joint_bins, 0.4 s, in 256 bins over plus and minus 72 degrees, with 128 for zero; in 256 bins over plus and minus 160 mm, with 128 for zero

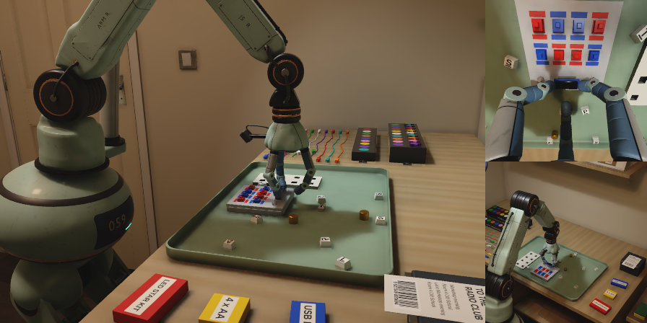R joints -9 26 107 -3 38 -51, 451 71 48, 0 0 -100, 48 88 0, 38, tips 0 -28 147, 25 15 147, -21 12 145. Torso joints 258. Base. Camera 644 -768 352, -32 91 -27, 95 32 -4

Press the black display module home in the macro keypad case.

128 128 128 128 128 128 41 128 128 128 127 129 128 128 128 128 128 128 128 128
